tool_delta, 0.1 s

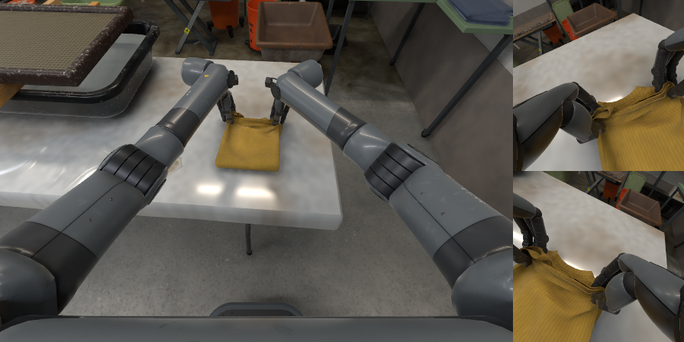R 63 563 608, -27 93 -24, 3 25 97, 5, tips 16 37 122, 24 57 126, 6 60 124, -14 59 122. L -86 561 616, 25 93 -26, -2 -26 -96, 6, tips 16 -36 122, 24 -57 125, 6 -60 125, -14 -59 122. Base. Head 0 55. Camera 1324, 0 82 57, 100 0 0

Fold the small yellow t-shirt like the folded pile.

R500502499498500499533t501481501i502519498m500514500r499508499 L500497498502500501531t502518501i502481499m500486499r499492499 B500500500 E501500
